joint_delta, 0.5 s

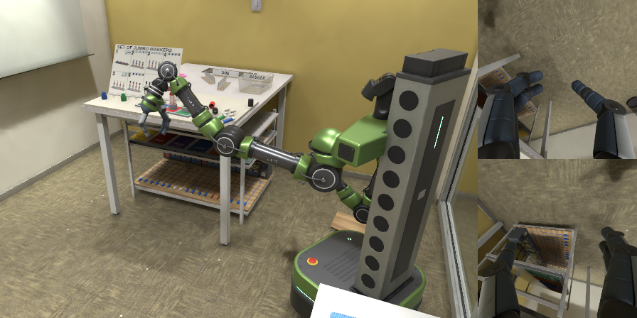R joints -22 3 135 -53 -96 -118, 509 -180 462, 47 -7 -88, -44 85 -30, 126, tips 0 -75 145, 12 74 146, -12 74 146. L joints 34 94 47 -34 -111 -146, 592 639 866, 0 0 -100, 2 100 0, 44, tips 0 31 145, 12 -30 146, -12 -30 146. Torso joints 40. Base. Camera -673 1224 1437, 70 -55 -45, -61 -79 2

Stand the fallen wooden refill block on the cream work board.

R593381425462541629500t500500500i500500500m500500500 L500500500500500500499t500500500i500501500m500500500 B500500500
